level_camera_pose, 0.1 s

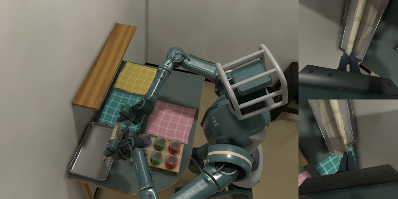R -128 1147 780, -64 75 17, -73 -66 18, 2. L -173 1146 586, -65 74 16, 72 67 -17, 9. Base. Camera 2064, 2 78 62, 100 -2 0
R468787445436575517427434518002 L457786397435574516572567483009 B500500500

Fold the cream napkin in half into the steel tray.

R463788444432571518431430517000 L452788395431570517568571484005
